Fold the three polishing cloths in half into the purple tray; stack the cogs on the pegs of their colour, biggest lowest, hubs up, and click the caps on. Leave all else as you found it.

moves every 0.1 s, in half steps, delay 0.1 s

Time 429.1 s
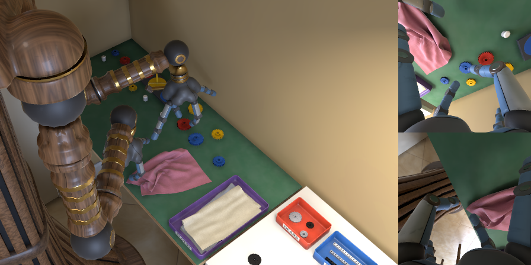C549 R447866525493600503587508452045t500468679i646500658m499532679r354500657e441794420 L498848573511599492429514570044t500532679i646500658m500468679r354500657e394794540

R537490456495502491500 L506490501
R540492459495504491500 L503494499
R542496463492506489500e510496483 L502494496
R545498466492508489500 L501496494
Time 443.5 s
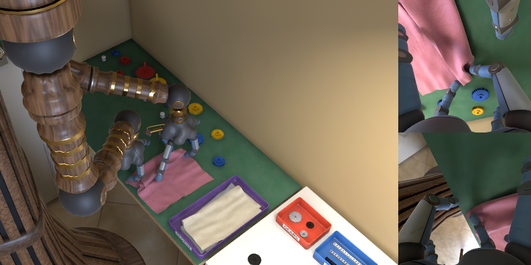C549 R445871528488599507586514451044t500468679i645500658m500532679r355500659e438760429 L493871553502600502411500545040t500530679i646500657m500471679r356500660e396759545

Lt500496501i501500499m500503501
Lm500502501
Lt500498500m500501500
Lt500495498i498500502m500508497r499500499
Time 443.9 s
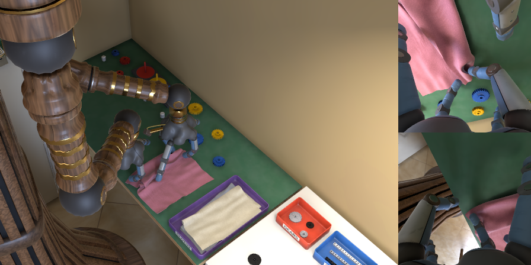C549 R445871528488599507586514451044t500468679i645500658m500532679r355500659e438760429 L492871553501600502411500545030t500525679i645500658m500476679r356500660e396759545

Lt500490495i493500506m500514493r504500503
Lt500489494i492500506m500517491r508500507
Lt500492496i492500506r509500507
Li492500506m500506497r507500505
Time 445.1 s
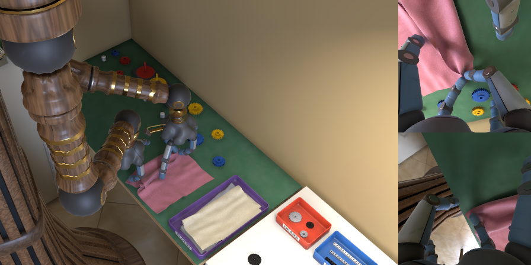C549 R445871528488599507586514451044t500468679i645500658m500532679r355500659e438759429 L492871553501600502411500545000t500512674i620500674m500493672r375500673e396759545

Li496500502m500505498r504500502
Lr504500502
Lt500496498r505500502
Lt500495498m500505497
Lr503500501
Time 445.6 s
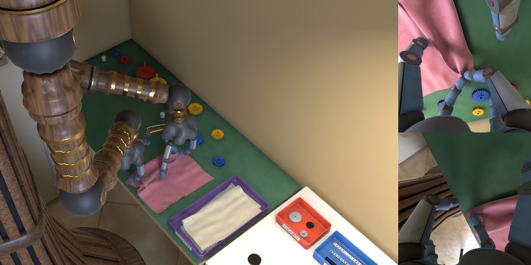C549 R445871528488599507586514451044t500468679i645500658m500532679r355500659e438760429 L492871553501600502411500545000t500512675i615500677m500493673r382500676e396759545

L497492501r502500501
L496486500m500506497
L496480500
L495476502503498499500t500495497
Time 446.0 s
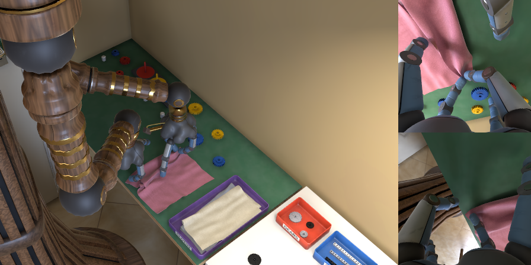C549 R445871528488599507586514451044t500468679i645500658m500532679r355500659e438759429 L492869553501600501411500545000t500512675i615500677m500493673r384500677e395759543

L494474504503498499500e493498459
L493476501
L494476504
L494476504
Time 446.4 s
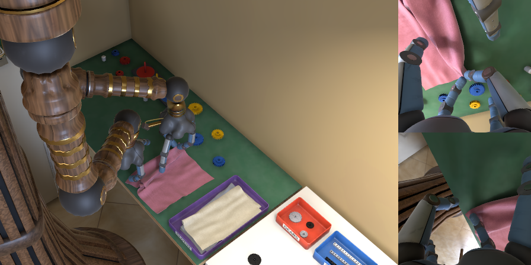C549 R445871528488599507586514451044t500468679i645500658m500532679r355500659e438759430 L491864554502600502410501545000t500512675i615500677m500493673r384500677e394759534

L493476505t500494497
L493476505
L494476504m500507496
L495480502
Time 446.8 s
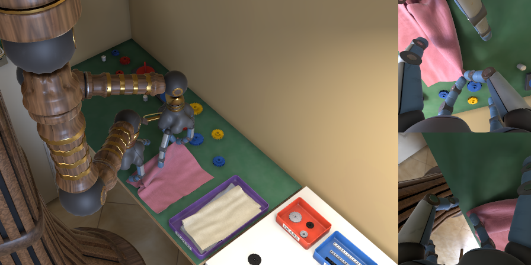C549 R445871528488599507586514451044t500468679i645500658m500532679r355500659e438759430 L490858556502600502410500545000t500512675i615500677m500493673r384500677e392758529

L495484502
L494490504
L497494501
hold
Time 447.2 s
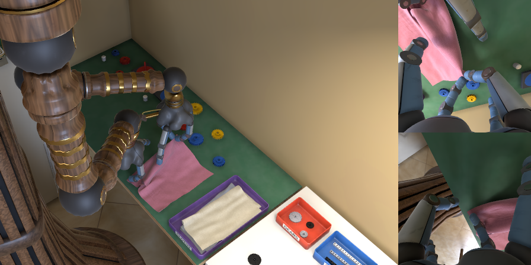C549 R445871528488599507586514451044t500468679i645500658m500532679r355500659e438759430 L489856556501600502410500545000t500512675i615500677m500493673r384500677e391758527

hold
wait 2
R498502499
R497506501 L497498501
R493506505 L496500505
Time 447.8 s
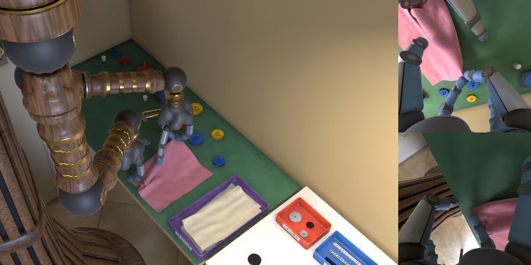C549 R445871528488599507586514451044t500468679i645500658m500532679r355500659e438759430 L489856556501600503410500544000t500512675i615500677m500493673r384500677e392758527

R490504511m501500500 L492500507
R487502514 L490500511
R485502517502500501500m502498500 L489498513
R485504517 L489500513
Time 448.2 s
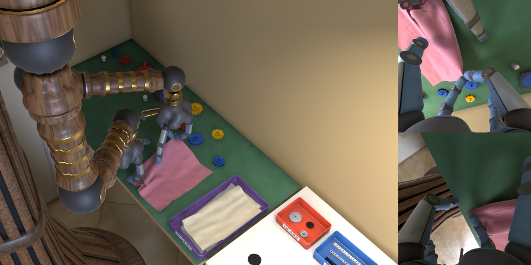C549 R444871530488599506586513451046t500468679i645500658m498534679r355500659e438759432 L488856558501600503410500544000t500512675i615500677m500493673r384500677e391758526

R485504517m503497499 L489500513
R485504517 L489500513
R485502517m504497500 L489500513
R485502517m504497500 L489500513
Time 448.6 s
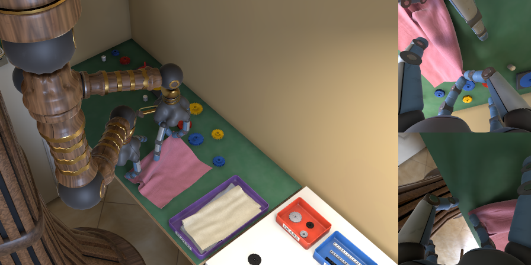C549 R442872533489599506586513451045t500468679i645500658m498533678r355500659e437759435 L486856561501600502410500545000t500512675i615500677m500493673r384500677e391758525

R485502517 L489500513
R485502517 L489500513
R486502515 L489500513e503500495
R486500515 L489500513
